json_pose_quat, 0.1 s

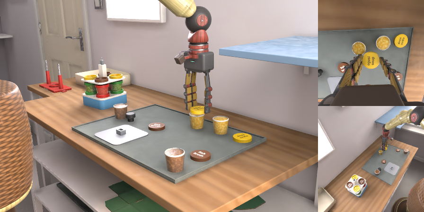R 663 -343 907, 0 0 -100, 1 -100 0, 58. Base. Camera -173 -1149 1259, 61 74 -29, 76 -64 -4
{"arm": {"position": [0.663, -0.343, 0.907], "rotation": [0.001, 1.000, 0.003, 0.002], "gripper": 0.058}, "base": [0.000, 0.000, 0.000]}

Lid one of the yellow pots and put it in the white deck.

{"arm": {"position": [0.692, -0.315, 0.924], "rotation": [-0.002, 1.000, 0.003, 0.003], "gripper": 0.049}}
